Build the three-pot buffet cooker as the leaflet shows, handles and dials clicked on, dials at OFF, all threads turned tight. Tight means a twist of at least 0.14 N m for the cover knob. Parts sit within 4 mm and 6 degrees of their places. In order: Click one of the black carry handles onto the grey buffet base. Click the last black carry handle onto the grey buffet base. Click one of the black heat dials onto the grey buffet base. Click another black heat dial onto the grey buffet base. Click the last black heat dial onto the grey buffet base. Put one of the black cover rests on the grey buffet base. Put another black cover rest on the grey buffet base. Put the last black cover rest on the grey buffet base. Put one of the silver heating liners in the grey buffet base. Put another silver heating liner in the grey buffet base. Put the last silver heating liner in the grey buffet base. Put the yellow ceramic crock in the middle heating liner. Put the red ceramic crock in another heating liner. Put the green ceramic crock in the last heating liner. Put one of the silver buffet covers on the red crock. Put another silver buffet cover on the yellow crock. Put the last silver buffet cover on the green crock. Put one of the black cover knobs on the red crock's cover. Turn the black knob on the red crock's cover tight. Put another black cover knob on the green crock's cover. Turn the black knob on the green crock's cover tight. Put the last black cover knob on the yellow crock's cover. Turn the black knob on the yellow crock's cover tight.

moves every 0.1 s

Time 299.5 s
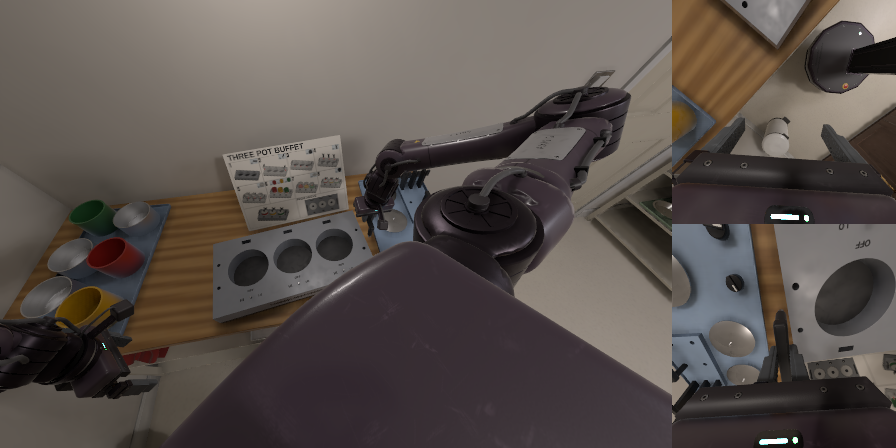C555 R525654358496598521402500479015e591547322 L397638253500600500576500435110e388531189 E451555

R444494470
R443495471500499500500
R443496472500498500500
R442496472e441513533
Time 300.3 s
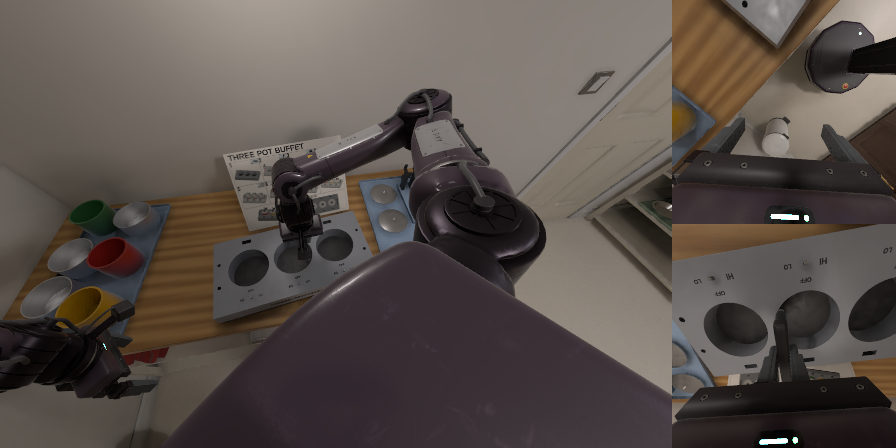C555 R473651335495598520403500476015e545558347 L398638253500600500576500435110e389531189 E451555

R441494476e425487502
R440493478500499500500e424478494
R440493479500498500500e430480487
R440494479e435486479
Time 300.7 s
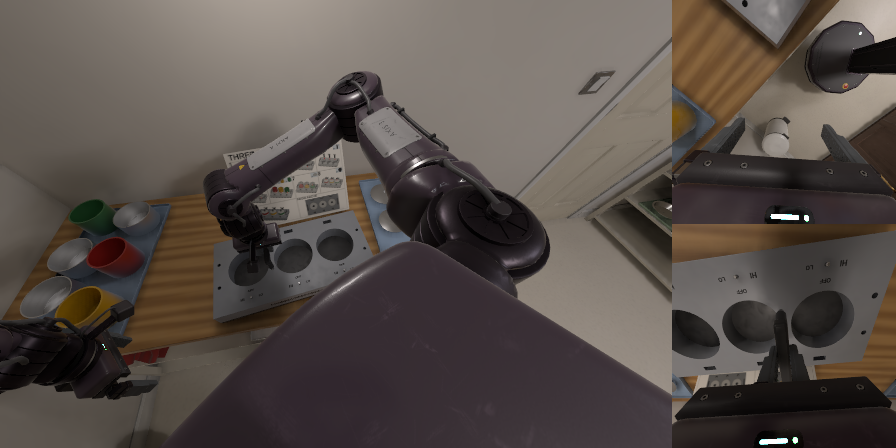C555 R447648325495598520404501473015e513551345 L398638253500600500576500435110e389531189 E451555

R440496480500499501500e442495475
R441499482500498501500e447503470 Le499502502
R444503484
R449507485
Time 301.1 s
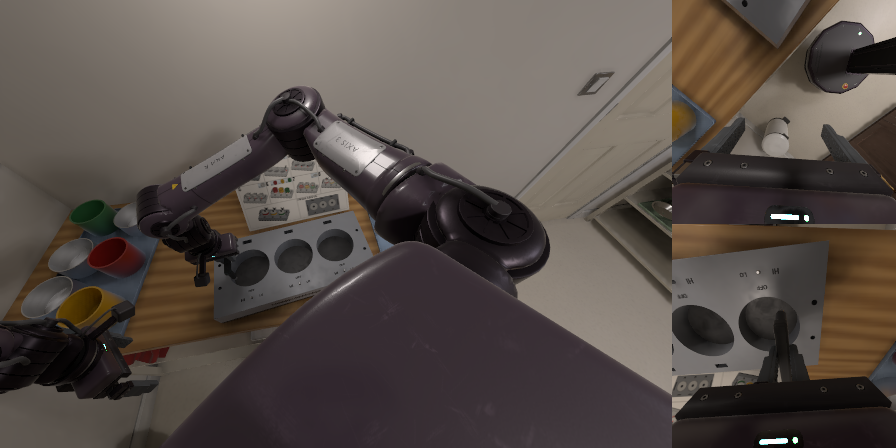C555 R420649318495598520404501472015e489551332 L398638253500600500576500435110e389532189 E451555

R459512488500499501500
R470513492
R483513496
R493512499
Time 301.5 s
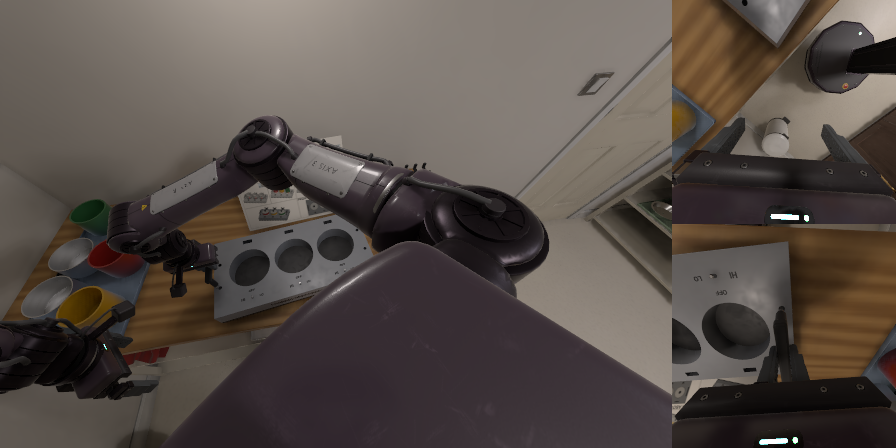C555 R408655315495598520404500471015e478556320 L398638253500600500576500435110e389532189 E451555

R499507500
hold
hold
hold
hold
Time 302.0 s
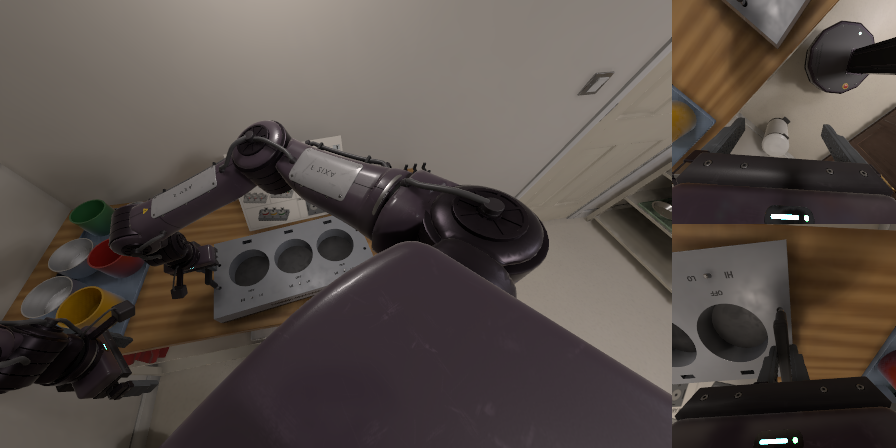C555 R408657315494598520404500471015e477558319 L398638253500600500576500435110e389532189 E451555

hold
R502499501
R504499502
hold
hold
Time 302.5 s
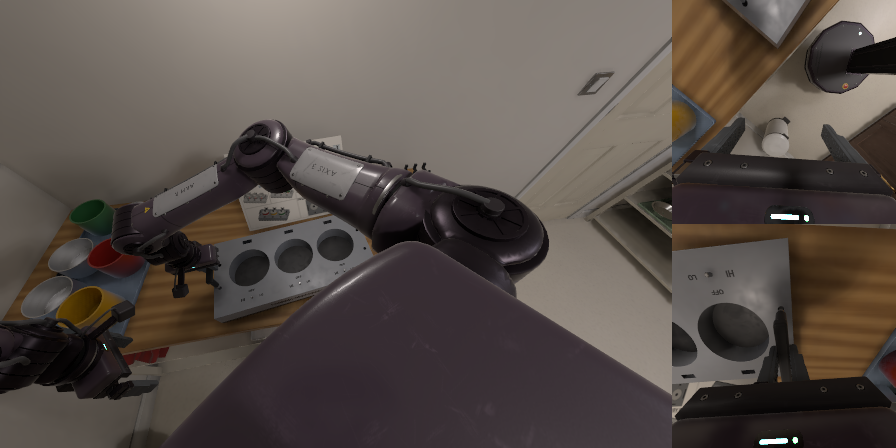C555 R408657315494598520404500471015e477557319 L398638253500600500576500435110e389532189 E451555

hold
R502503499
R502506499
R502507499
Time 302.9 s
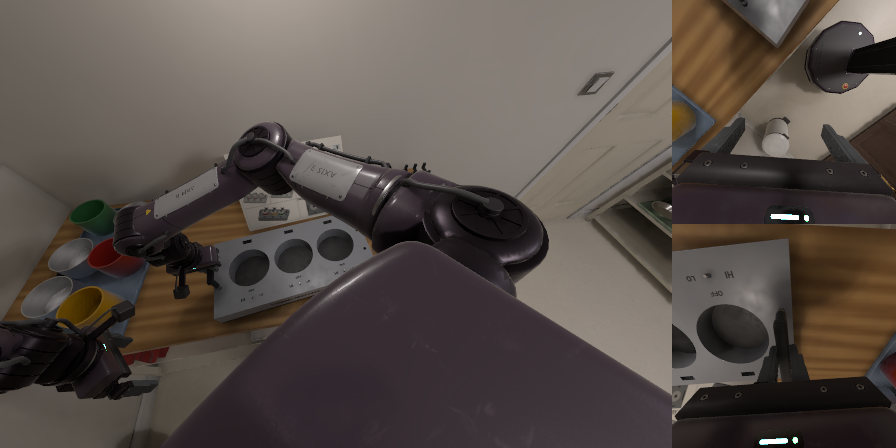C555 R408658315494598520404500471015e477558319 L398638253500600500576500435110e389532189 E451555

R501506500
R502505500
R502504499
R502502500
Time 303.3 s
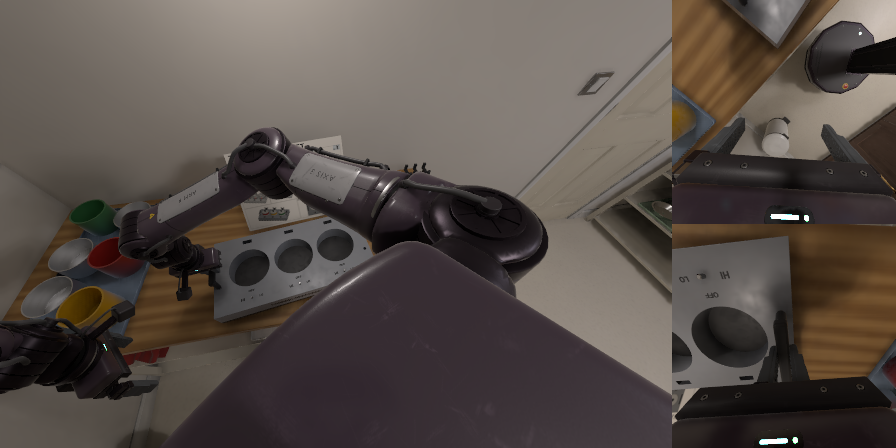C555 R408661315494598520404500471015e477560318 L398638253500600500576500435110e389532189 E451555

hold
hold
R502503500
R502507500
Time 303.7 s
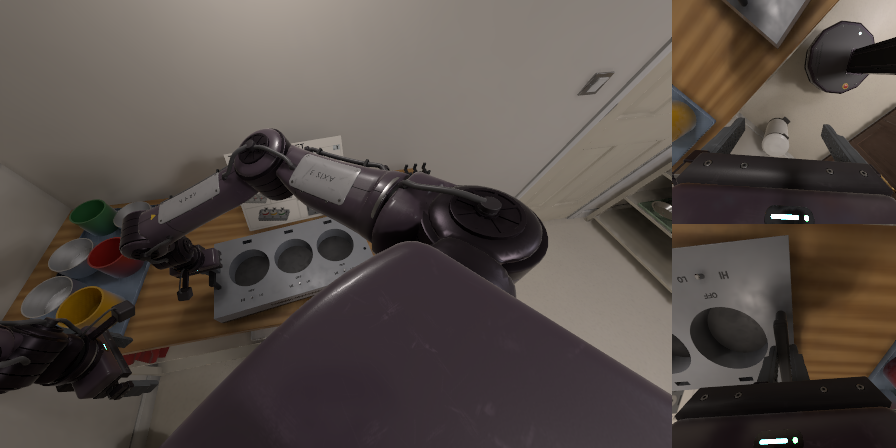C555 R408662315494598520404500471015e476561318 L398638253500600500576500435110e389532189 E451555

R502509500
R502508500
R502509500
R502508500500500500500
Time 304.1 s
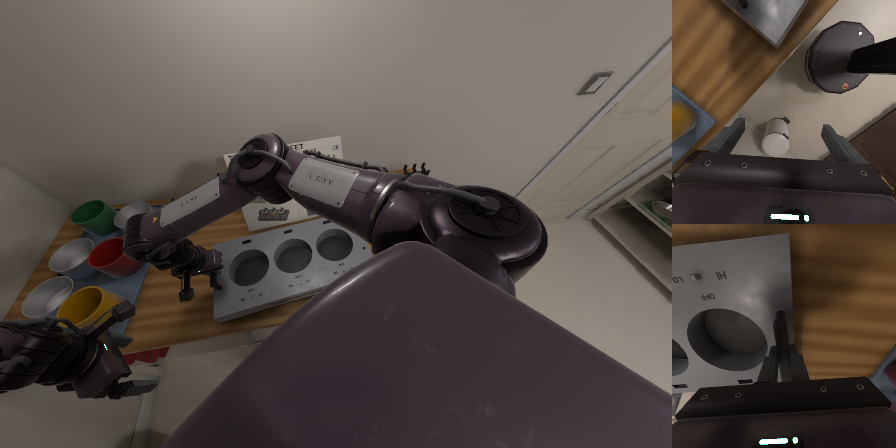C555 R407663316494598520404500471015e475562317 L398638254500600500576500435110e388532190 E451555

R502503500
R502498500
hold
R502497499
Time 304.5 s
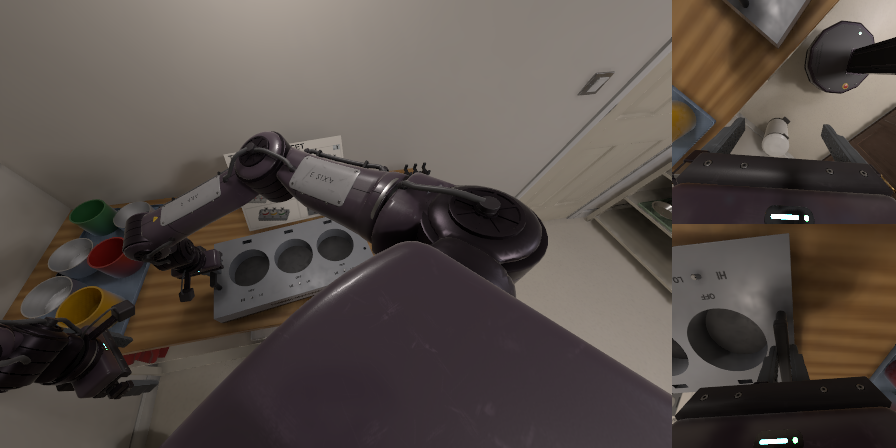C555 R408663315494598520404500471015e477561318 L398638253500600500576500435110e389532189 E451555

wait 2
R502498499
R502499499500500500519
R502500499
hold
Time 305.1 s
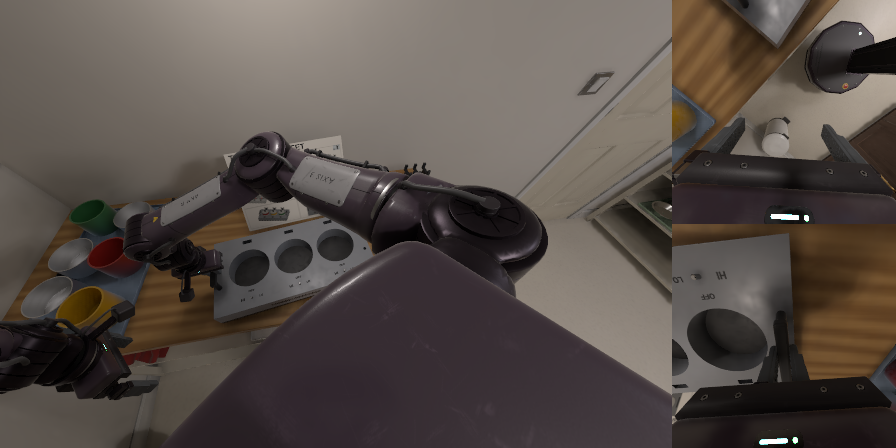C555 R408663315494598520404500471016e476561317 L398638253500600500576500435110e389532189 E451555

hold
hold
R502499501
hold
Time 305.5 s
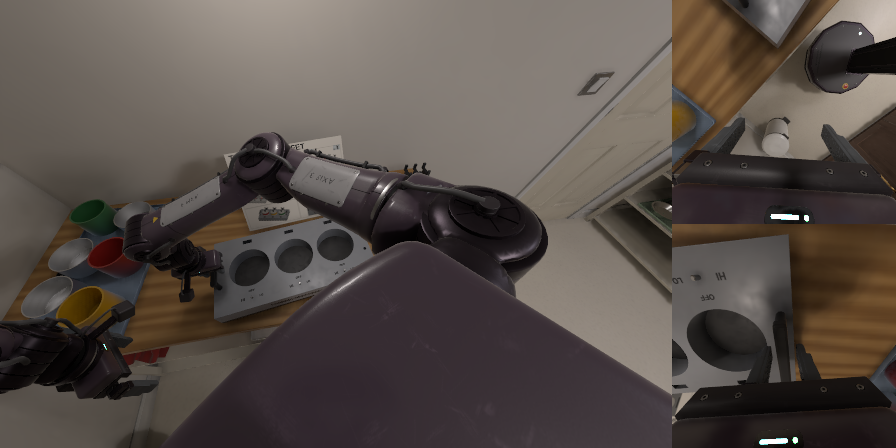C555 R408663315494598520404500471034e476562317 L398638253500600500576500435110e389532189 E451555

hold
hold
R502490500
R502480500
R505476504
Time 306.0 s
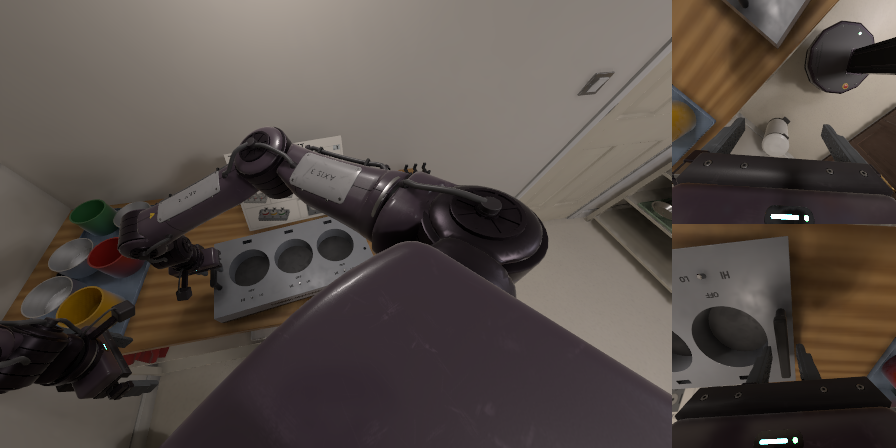C555 R408659315494598520404500471034e477559319 L398638253500600500576500435110e389532189 E451555

R510478511
R520482524
R530487535500501500500e524487527
R537491544
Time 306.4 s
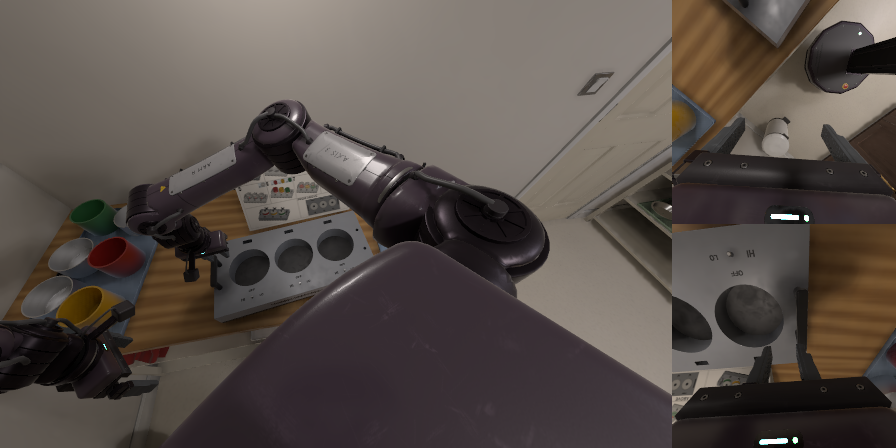C555 R416651325494598520404500472034e485553329 L398638253500600500576500435110e389532189 E451555

R541495547500501500500
R544499548
R545502546500501500500
R546505544
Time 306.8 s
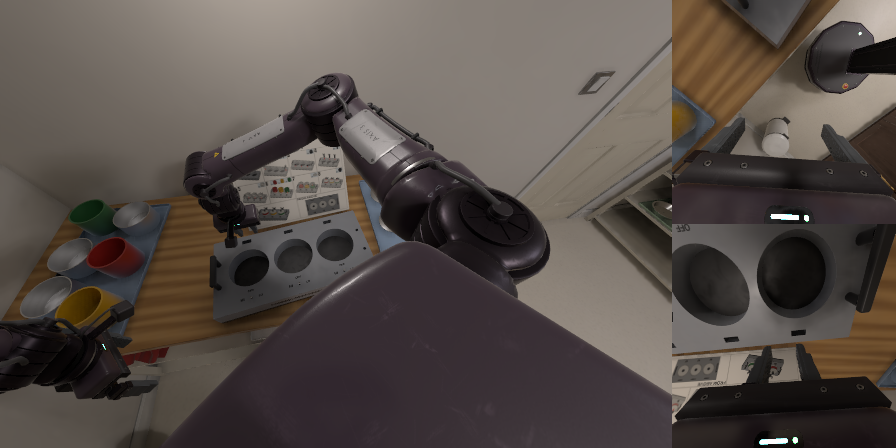C555 R434650346494598520404500473034e504550341 L398638253500600500576500435110e389532188 E451555

R547507542500501500500e540498515
R549509541e538497511
R550509539500501500500
R551510537500502500500
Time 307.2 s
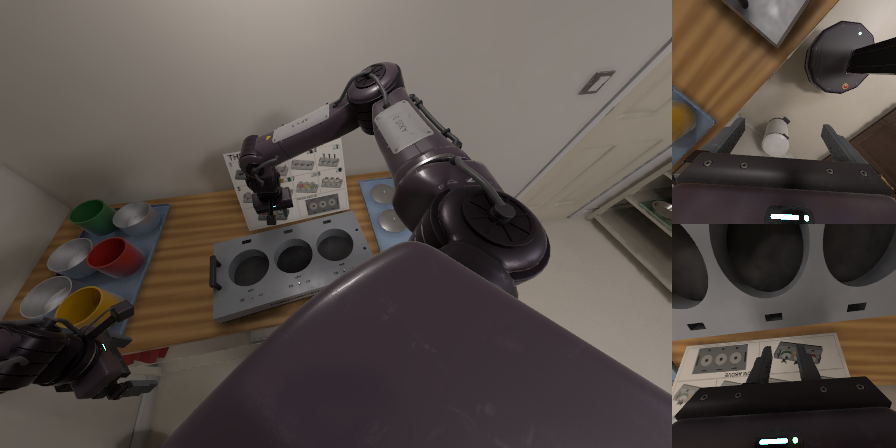C555 R456654365494598520403500474034e524548347 L398638253500600500576500435110e389531188 E451555

R552511534
R554511532500501500500
R555511530500501500500
R556510527500501500500
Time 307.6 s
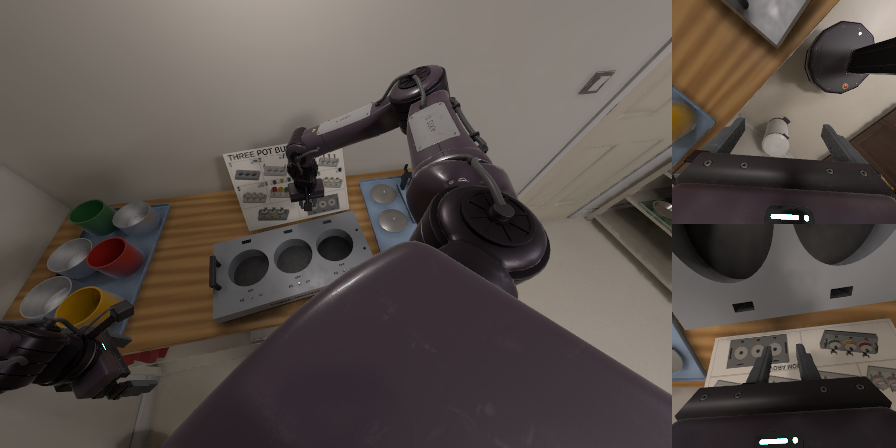C555 R479660380495598520403500476034e543550347 L398638253500600500576500435110e388531188 E451555

R557509525500502500500
R559508523
R560507520501501500500
R560505517501501500500
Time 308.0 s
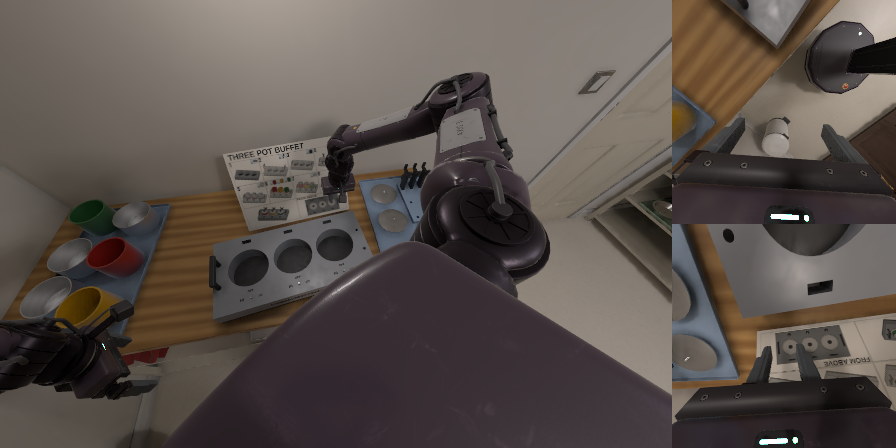C556 R505664391495598520402500478034e560551343 L398638253500600500576500435110e388531188 E451555

R561503515500501500500
R562501513500501500500
R563499511
R562496507500502500500
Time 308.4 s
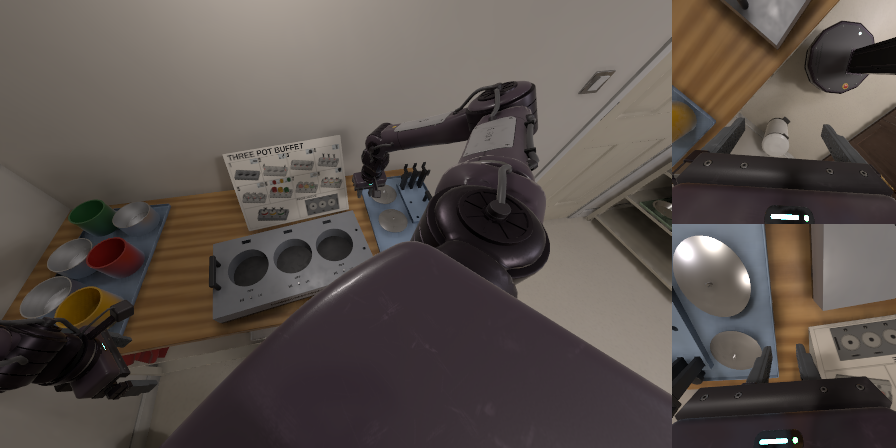C555 R533665397495598520402500479034e575551336 L397638253500600500576500435110e388532188 E451555

R563494505
R564494503
R563493500501501500500
R563493498
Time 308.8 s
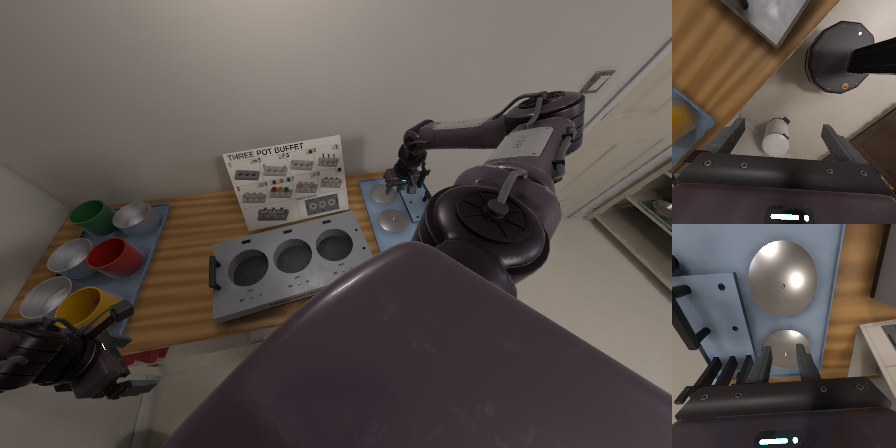C555 R561663399496598521402500482034e586551327 L397638253500600500576500435110e388532188 E451555

R563494497500501499500
R558495496
R553498495500501500500
R545502494
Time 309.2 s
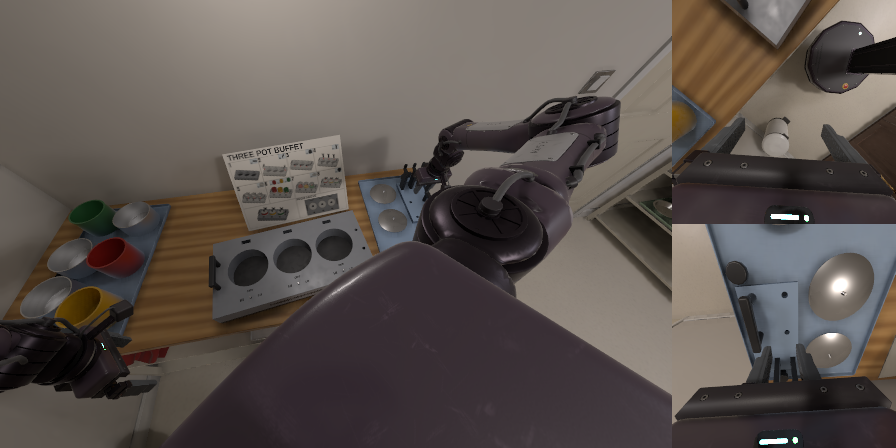C555 R588661398496598520402500483034e592549321 L397638253500600500576500435110e388532189 E451555

R535505495500501500500
R522508496
R511510497
R504506498
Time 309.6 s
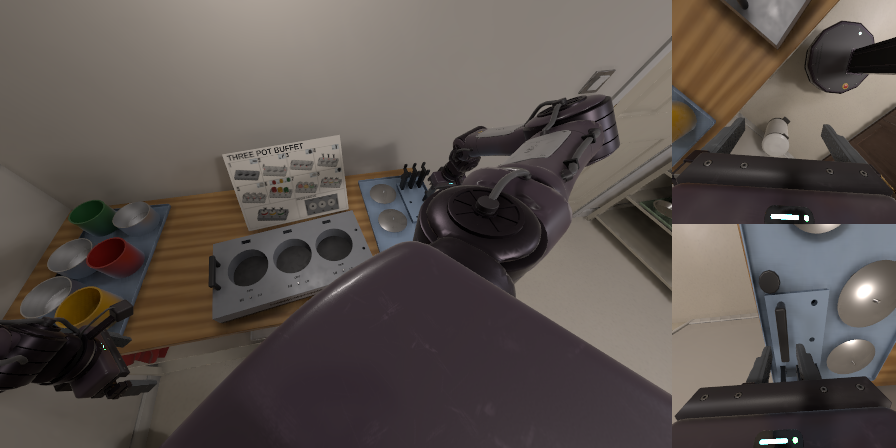C555 R598665397496598520401500483034e590550323 L397638253500600500576500435110e387532189 E451555

hold
hold
hold
hold
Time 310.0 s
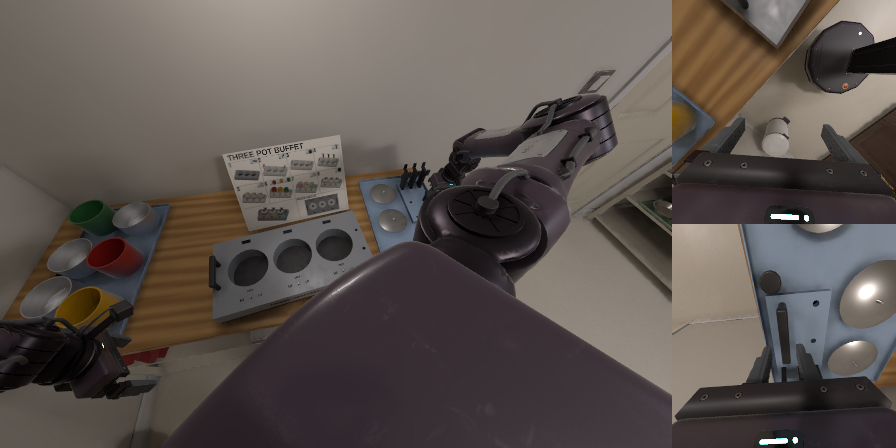C555 R599666397497598520401500484034e590550323 L397638253500600500576500435110e388532189 E451555

R499499498
R498499497
hold
hold
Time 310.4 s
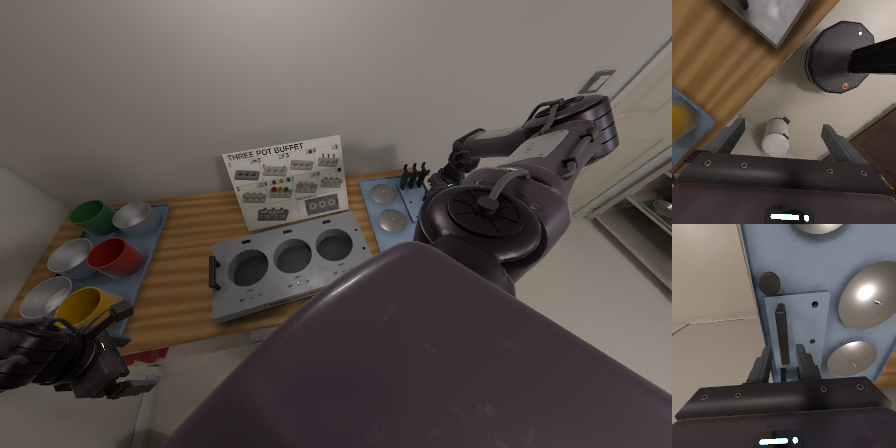C555 R598666396497598520401500484034e591550322 L397638253500600500576500435110e388532189 E451555

R500508499e491501509
R500517499501501500500e486502516
R500518498e485503516
R500514498500500500500
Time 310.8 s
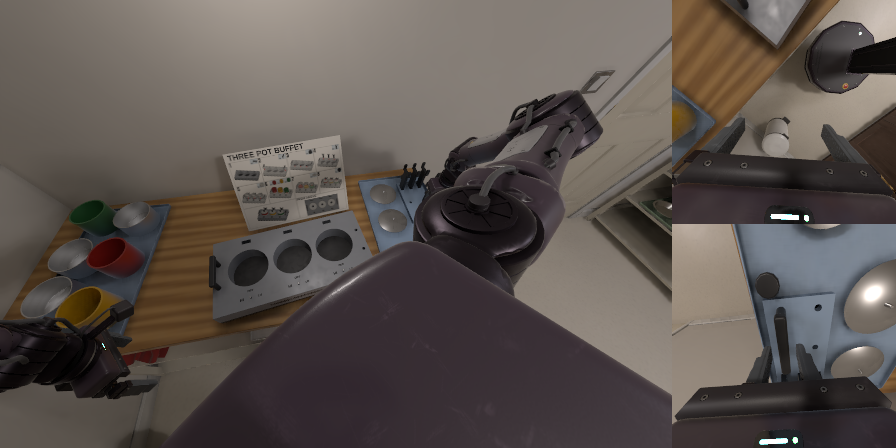C555 R598672396497598521401500484034e586551327 L397638253500600500576500435110e388532189 E451555

R500510498
R500507498
hold
R500499498
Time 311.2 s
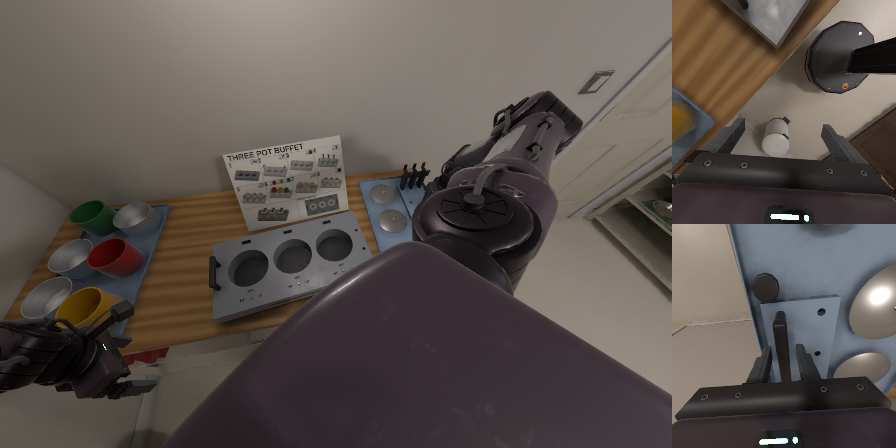C555 R598676396497598521401500484034e583552330 L397638253500600500576500435110e388532189 E451555

hold
R500499498500500500466
hold
R500498499
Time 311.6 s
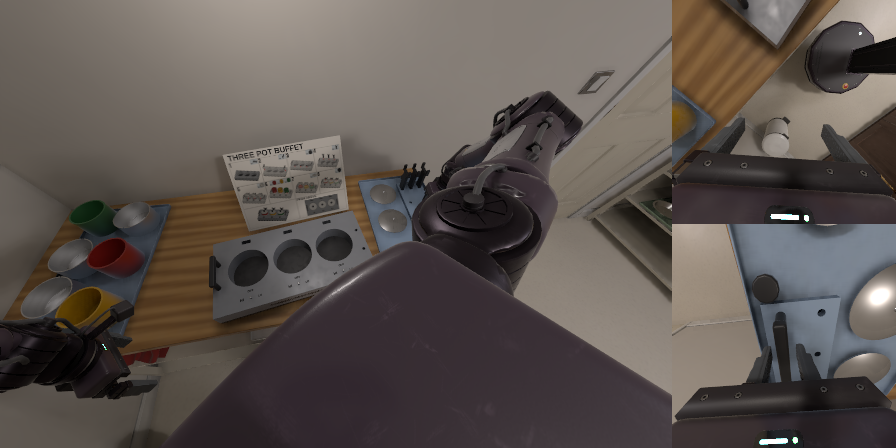C555 R598676396497598520401500484034e583552330 L397638253500600500576500435110e388532189 E451555

hold
hold
hold
hold
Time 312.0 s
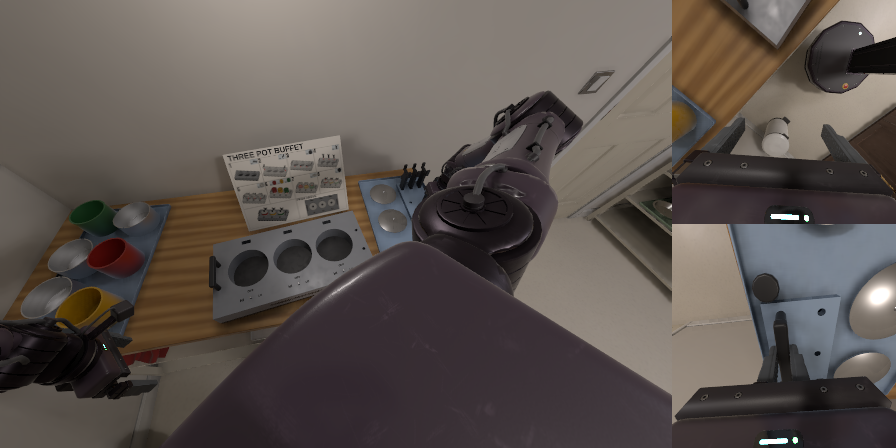C555 R598676396497598520401500484015e583552330 L397638253500600500576500435110e388532189 E451555

hold
R500498498
R500491498
R500483498
R500477499e512489490
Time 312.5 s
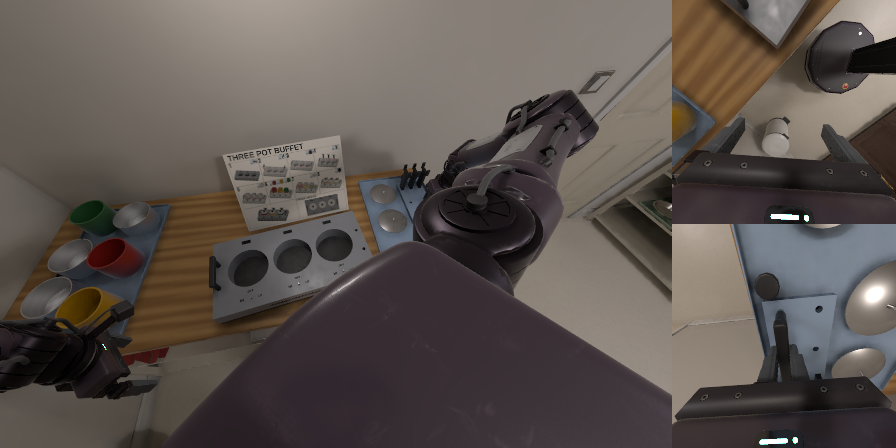C556 R598671396497598521401500484015e586551327 L397638253500600500576500435110e388532188 E451555

R500474498
R500479498
R499485500
R500492499
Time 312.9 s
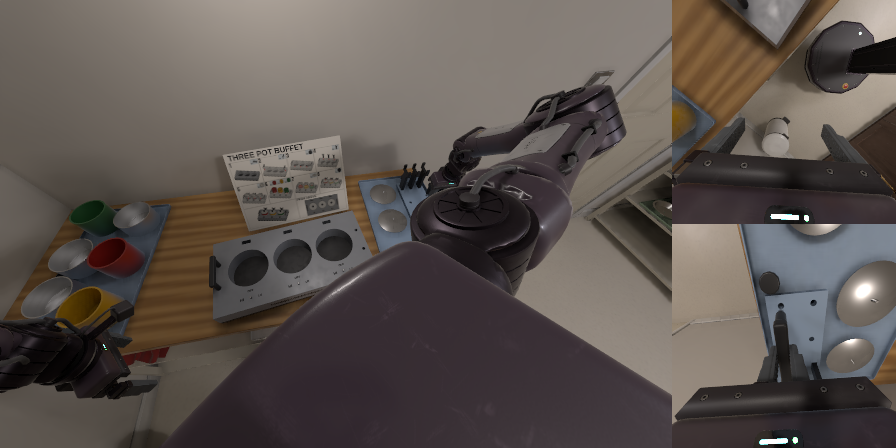C555 R598664396497598521401500484015e590547323 L397638253500600500576500435110e388532189 E451555

hold
hold
hold
R495497495500505501500
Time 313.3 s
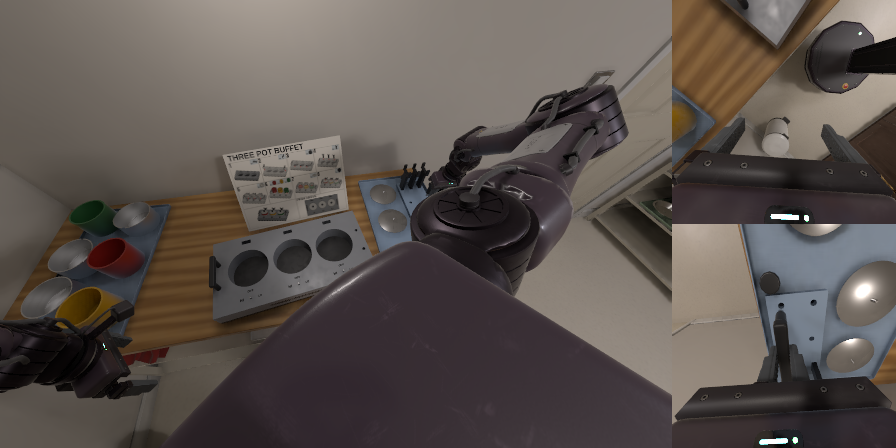C555 R598664396497598520401500485015e590547323 L397638253500600500576500435110e387532189 E451555

R488496492498512502500
R482494488497520503500
R476493483496527504500
R471492480495532504500
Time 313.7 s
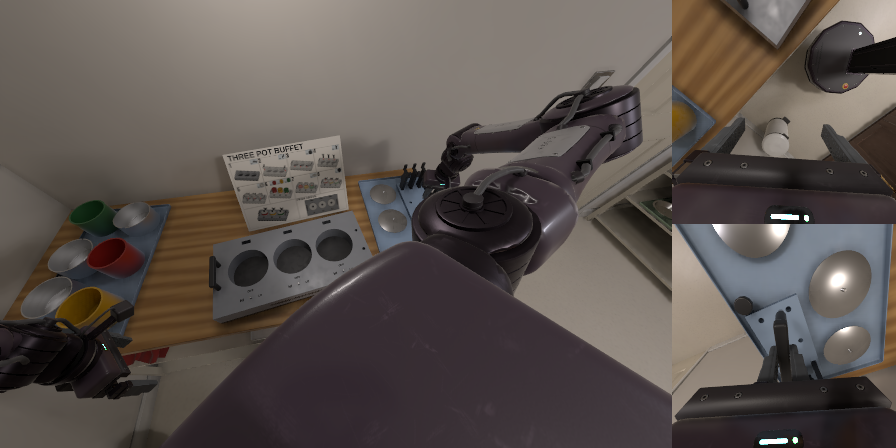C555 R589661390498599516402495520015e593545320 L397638253500600500576500435110e388532189 E451555

R469492479494535504500
R469492479494536504500
R469492479495536503500
R468491479495536502500
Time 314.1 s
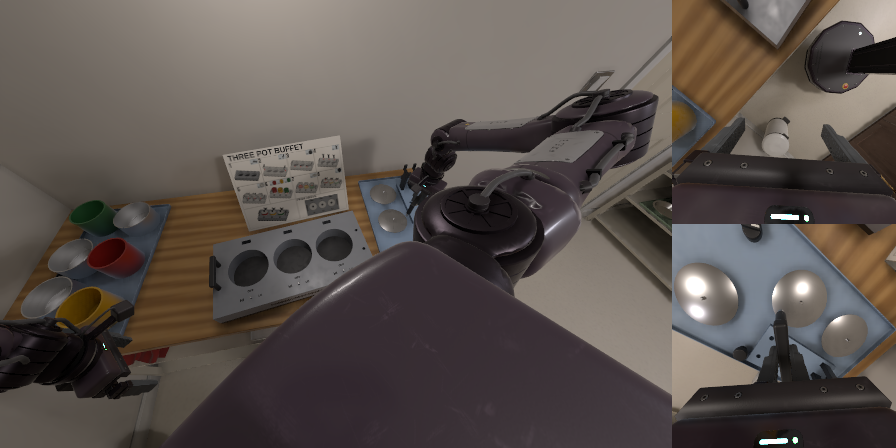C555 R575658381500600509428494569015e595545317 L397638253500600500576500435110e388532189 E451555

R468491478495536502500e499506501
R468492479495537501500e499508503
R469492479495537500500
R469491479495536500500
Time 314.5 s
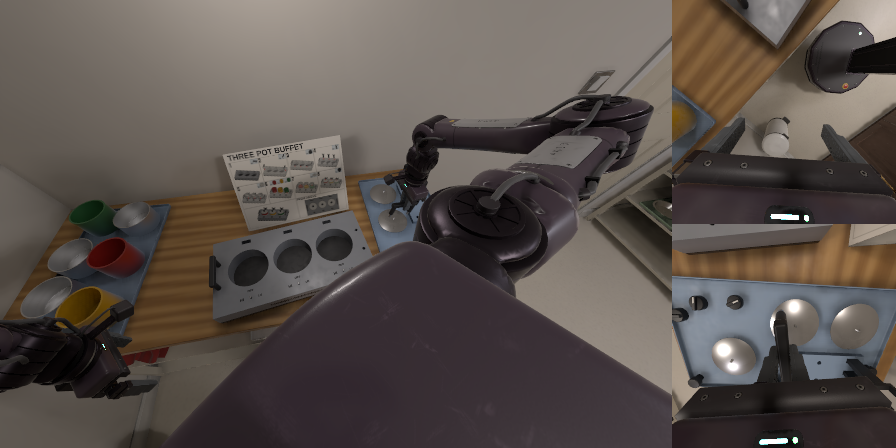C555 R561654373502600501477500597015e595547318 L397638253500600500576500435110e388532189 E451555

R468492478496536499500
R468492479496537498500
R468492479496537498500
R468492478496537497500
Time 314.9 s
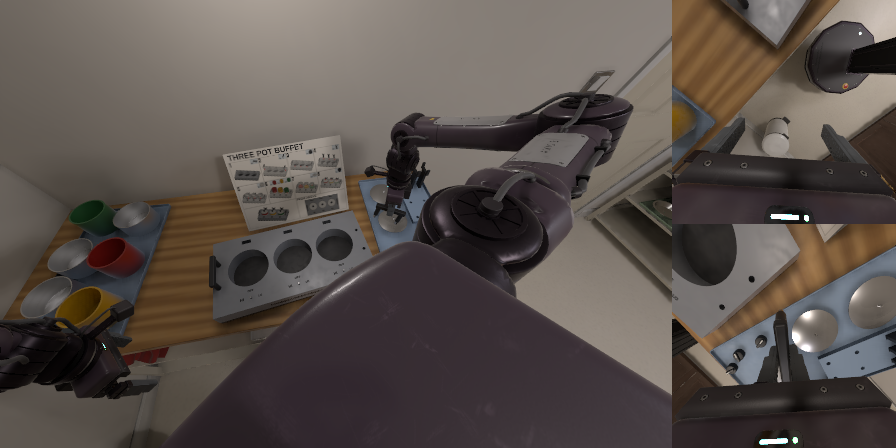C555 R546651364503600494533505594015e592548321 L397638253500600500576500435110e388532189 E451555

R469492478496537496500
R469494479496536495500
R469496479496535495500
R471499480497533495500
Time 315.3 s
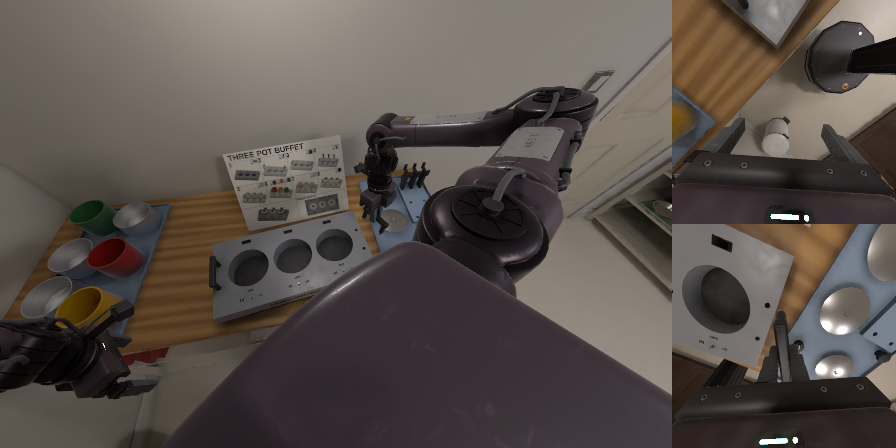C555 R532649355505599485578505563015e586549328 L397638253500600500576500435110e388532189 E451555

R475503482498530495500
R479507485498525495500
R484510488498520496500
R490512492499512498500
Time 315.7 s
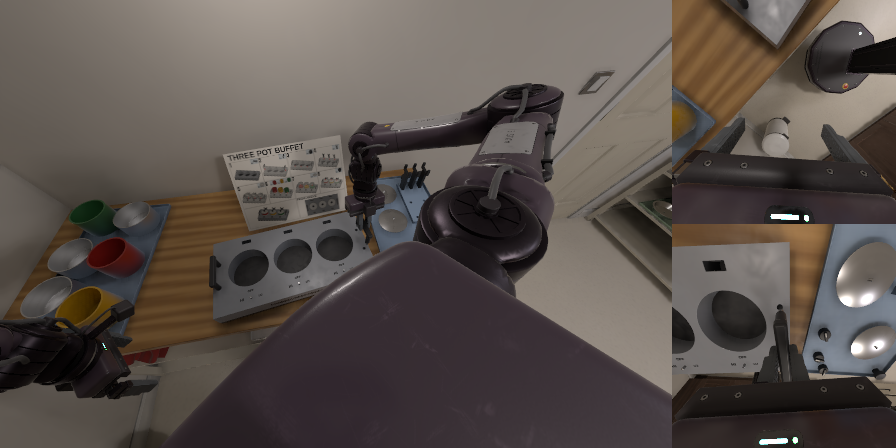C555 R524653349506598481595501532015e579551334 L397638253500600500576500435110e388532189 E451555

R495511495500506499500
R499506497
R500501499
hold
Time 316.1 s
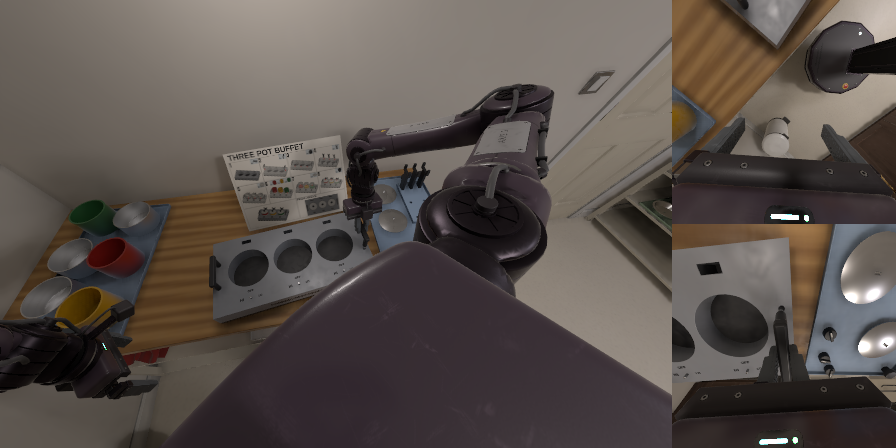C555 R523656349506598480596500529015e577551335 L397638253500600500576500435110e388532189 E451555

hold
R500503499
R501507500
R501507500
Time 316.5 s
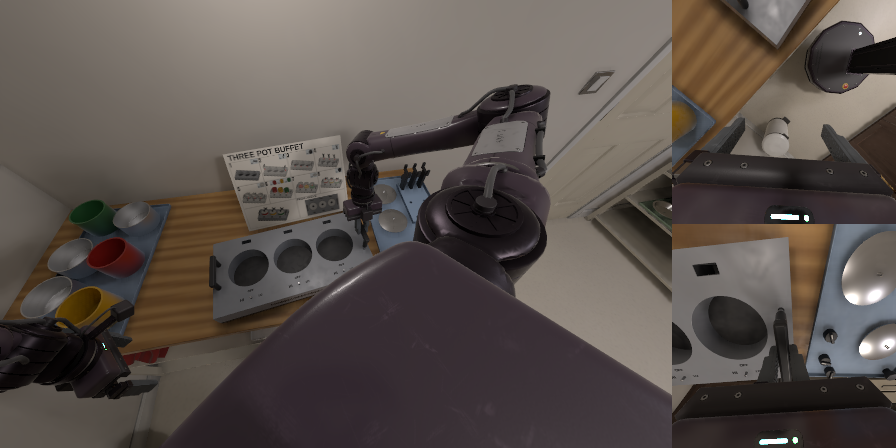C555 R523658349506598480596500529015e576552335 L397638253500600500576500435110e388532189 E451555

R500505499
R500505498
R500505498
hold
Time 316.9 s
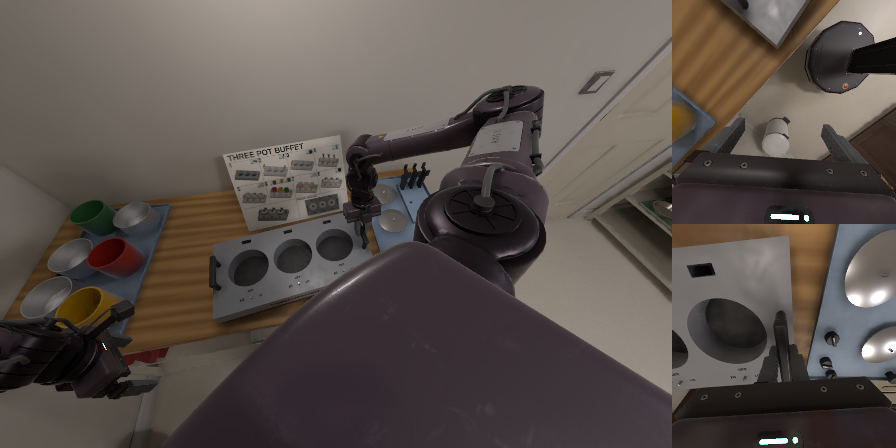C555 R523661349506598480596500529015e575552336 L397638253500600500576500435110e388532189 E451555

hold
hold
R500503498
R500508498
R500509499
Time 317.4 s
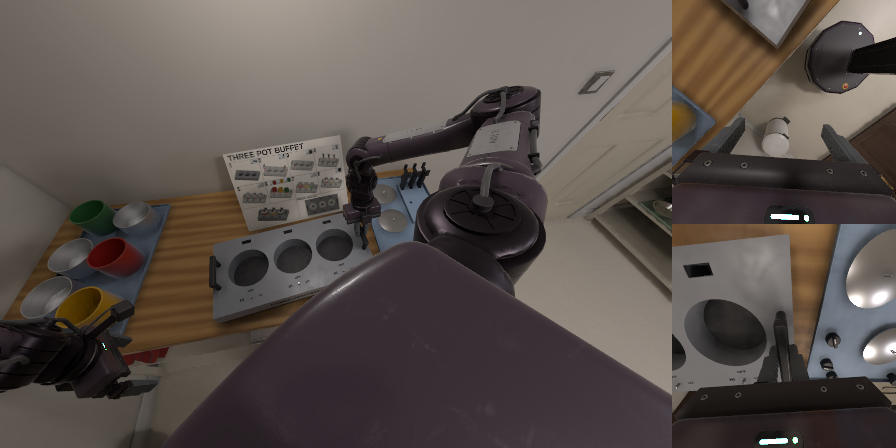C555 R523663349506598481596500529015e574553337 L397638253500600500576500435110e388532189 E451555

R500508499
R501508498
R501507498
R501503498
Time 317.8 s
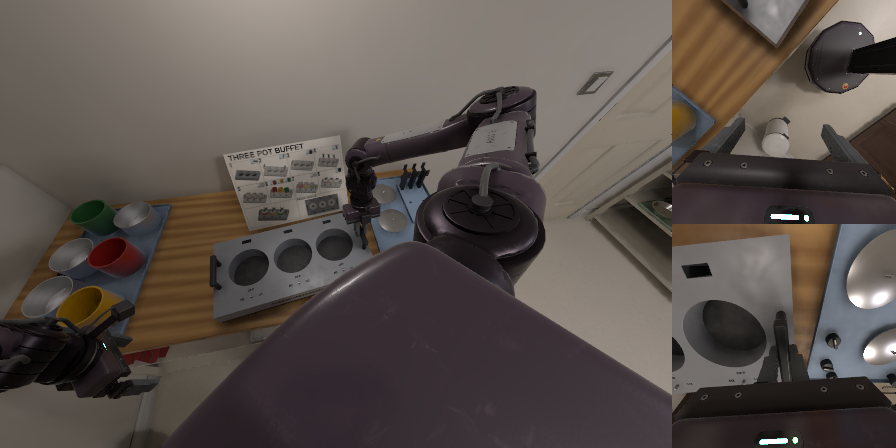C555 R523663350506598481596500529015e573553338 L397638254500600500576500435110e388532190 E451555

R501498498
R501497498
hold
hold
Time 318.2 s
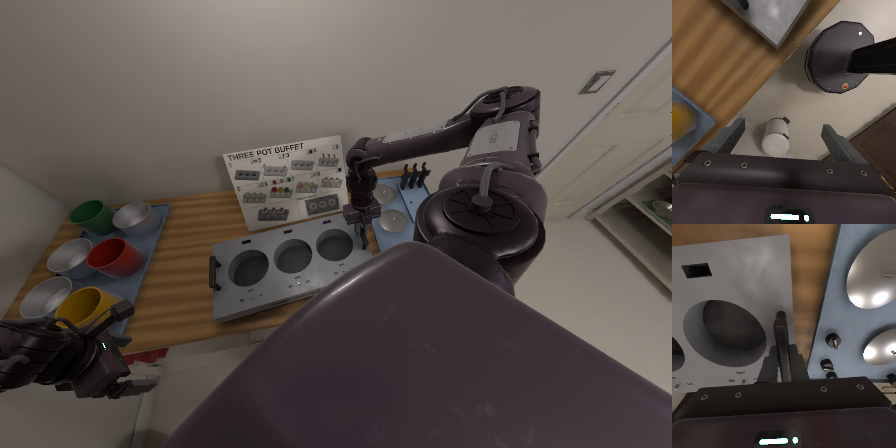C556 R523663349506598481596500529015e575553336 L397638253500600500576500435110e388532188 E451555

hold
R500498498
R500499498500500500519
hold
hold
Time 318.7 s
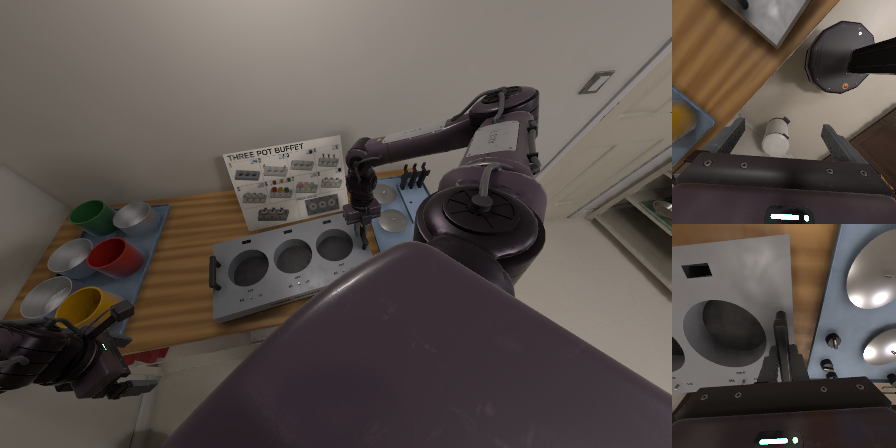C555 R523663349506598480596500529020e574553337 L397638253500600500576500435110e388532188 E451555

hold
hold
hold
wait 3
R500488499
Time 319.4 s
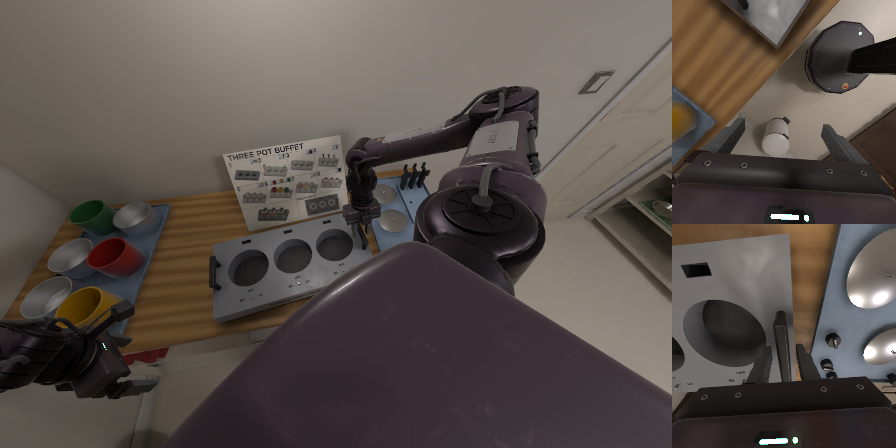C555 R523663349506598480596500529034e574553337 L397638253500600500576500435110e388532189 E451555

R500478498
R501475495500496501500
R503476491500491502500
R504481485500483504500
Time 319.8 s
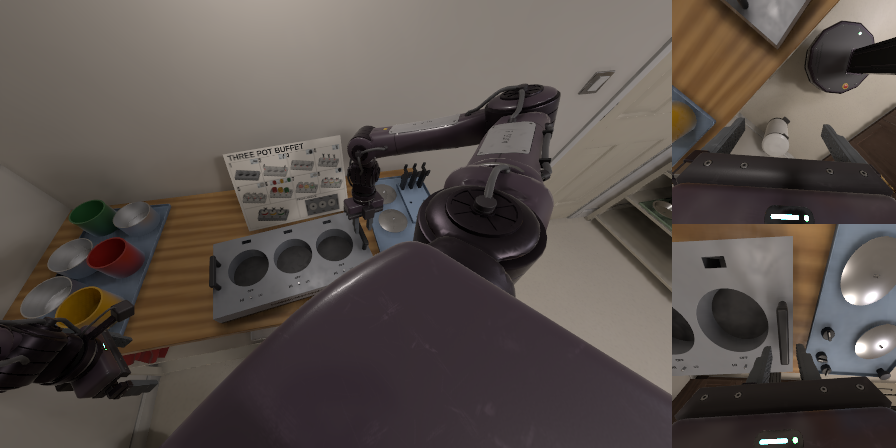C555 R524653348506598481593501536034e579551333 L397638253500600500576500435110e388532189 E451555

R505488479500474505500
R506493476500468506500
R507497475500464507500e513501489 Le500500503
R508500477500463507500
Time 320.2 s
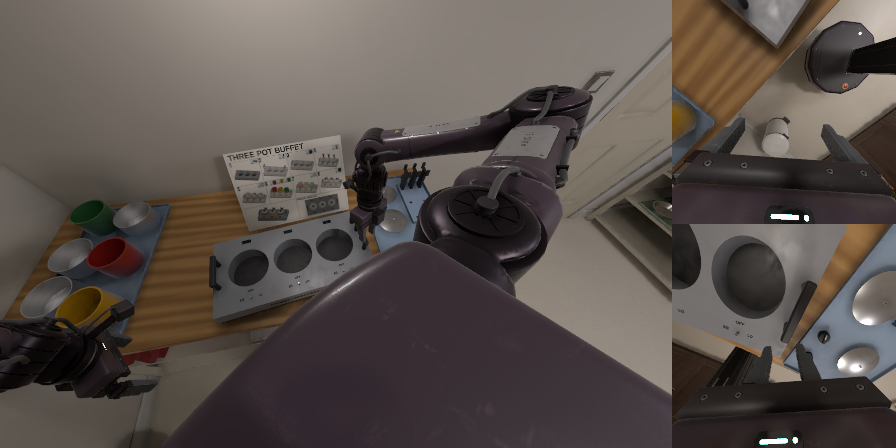C555 R526650338505599484566509574034e586550328 L397638253500600500576500435110e388532189 E451555

R508502479500463507500
R509504481500463506500
R509504484501463506488
R510505487501462505500
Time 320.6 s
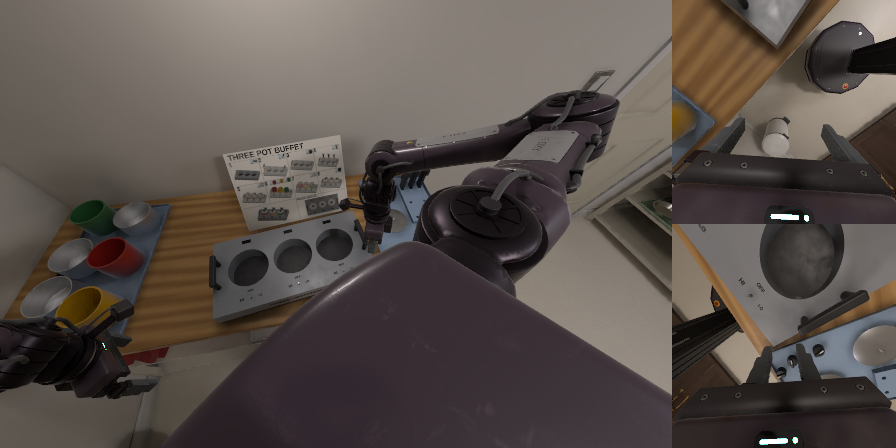C555 R530651330504599487514512598034e591548323 L397638253500600500576500435110e388531189 E451555

R511506490501462505500e508499491
R512506493501463505500e509500490
R512506495501463505500e508498491
R512506498501462504500e507498492
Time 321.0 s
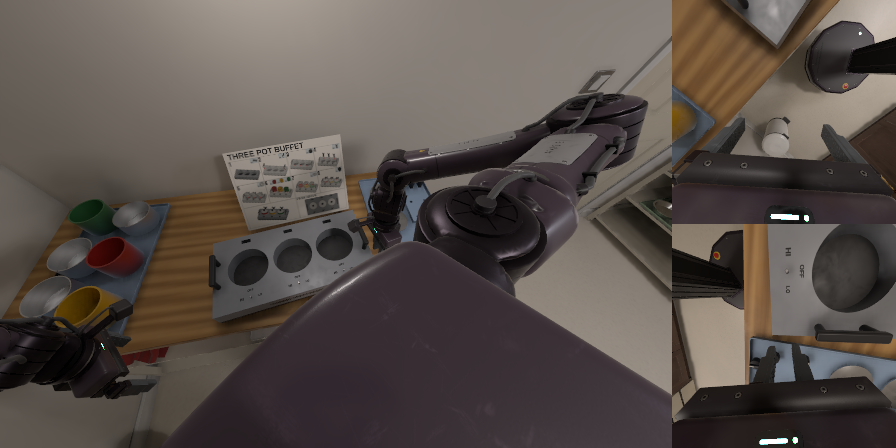C555 R535654328503599490456510589022e595547318 L397637253500600500576500435110e388531189 E451555

R513507500501462504500e506498492
R513507504502462504500
R514508506502462503500
R515509508502462503500
